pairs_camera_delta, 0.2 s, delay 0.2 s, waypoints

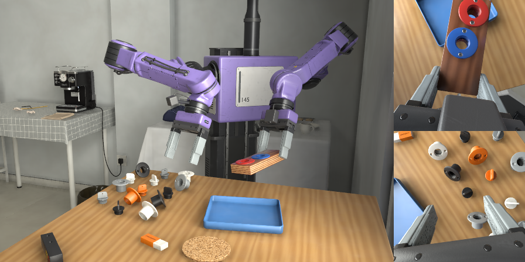R -42 70 1044, -29 95 -14, -76 -14 64, 80. L 211 62 1070, -23 95 -21, -69 -1 73, 63. Camera 406, 0 -98 -21

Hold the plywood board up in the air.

R: position x=-63 y=+27 z=+18 rotation rx=-1.8 ry=+6.0 rz=+3.3 | L: position x=-3 y=-7 z=-18 rotation rx=-1.1 ry=+12.1 rz=-1.3 grip=-10
